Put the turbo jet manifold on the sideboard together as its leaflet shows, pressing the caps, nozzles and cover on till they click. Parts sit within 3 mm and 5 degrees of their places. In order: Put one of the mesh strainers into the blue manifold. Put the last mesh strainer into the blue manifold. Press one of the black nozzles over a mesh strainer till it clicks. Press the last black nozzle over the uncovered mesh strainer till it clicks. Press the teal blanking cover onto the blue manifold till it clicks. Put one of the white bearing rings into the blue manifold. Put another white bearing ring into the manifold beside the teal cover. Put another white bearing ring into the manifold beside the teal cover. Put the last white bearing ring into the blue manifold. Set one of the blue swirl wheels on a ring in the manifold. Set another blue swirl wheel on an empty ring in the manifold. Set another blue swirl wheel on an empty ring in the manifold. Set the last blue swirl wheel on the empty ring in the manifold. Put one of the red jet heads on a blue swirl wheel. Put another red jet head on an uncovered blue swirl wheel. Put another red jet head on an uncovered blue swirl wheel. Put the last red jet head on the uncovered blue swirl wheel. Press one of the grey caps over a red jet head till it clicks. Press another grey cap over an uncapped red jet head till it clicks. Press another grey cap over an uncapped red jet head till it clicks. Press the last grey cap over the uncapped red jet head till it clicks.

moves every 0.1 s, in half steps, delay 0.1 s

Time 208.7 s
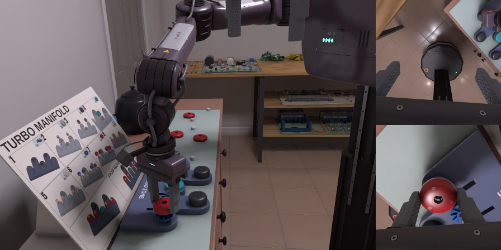C521 R481605397500600500424500565052e503508463 L526512367500600500444500583110e605441370

R500502500
R500506500
R503508501
R503510503
R503508503
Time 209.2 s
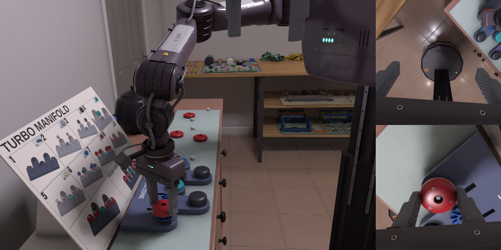C521 R481606397500600500424500565052e504509462 L526512367500600500443500583110e605441370

R503508503
R503510501501500502510
R501508502
hold
hold
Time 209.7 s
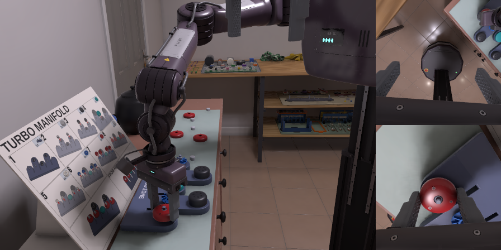C521 R480609397500600500424500565060e504510461 L526512367500600500443500583110e605441370

hold
hold
R503468503
R505440511e491466515
R511436545e475460550
R518452579e469460581
